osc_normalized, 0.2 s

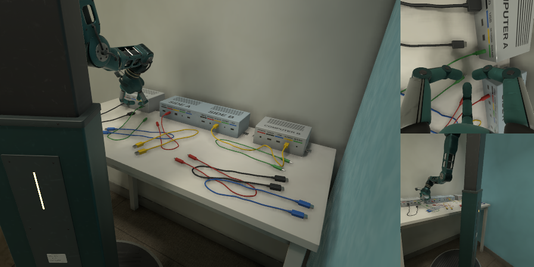R 463 -94 76, 44 -9 -90, 29 -93 23, 21, tips 0 -19 136, 16 9 136, -17 10 137. Base. Camera -635 -320 454, 90 -5 -43, -3 -100 5

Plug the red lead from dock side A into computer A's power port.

[-0.193, -0.234, -0.018, 0.004, 0.044, 0.303, 0.70, 0.000, 0.000, 0.000, 0.000, 0.000, 0.000, 0.000, 0.000, 0.000, 0.000, 0.000, 0.000]
